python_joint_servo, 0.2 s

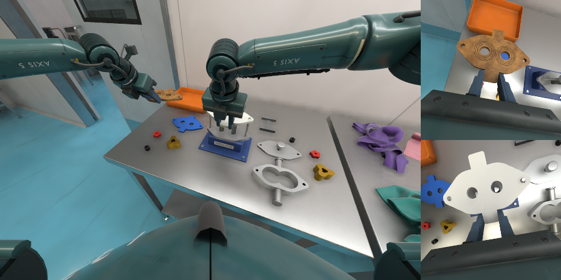R joints 114 18 -106 99 -85 81 100, 475 -46 153, 27 -10 -96, -36 -93 -1, 29. L joints 118 48 -115 97 -89 53 30, 588 211 180, 53 -20 -82, -35 -94 0, 29. Torso joints 366. Base. Head 0 45. Camera 111 0 437, 71 0 -70, 0 -100 0
right.servo_j([1.998, 0.320, -1.850, 1.732, -1.485, 1.416, 1.738])
right.gripper.move(0.029)
left.servo_j([2.057, 0.834, -2.014, 1.693, -1.546, 0.926, 0.521])
left.gripper.move(0.029)
torso.move(0.366)
base.move(0.000, 0.000, 0.000)
head.move(0.001, 0.780)

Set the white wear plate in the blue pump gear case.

right.servo_j([1.991, 0.321, -1.859, 1.748, -1.504, 1.404, 1.756])
right.gripper.move(0.000)
left.servo_j([2.058, 0.836, -2.014, 1.695, -1.548, 0.924, 0.523])
left.gripper.move(0.000)
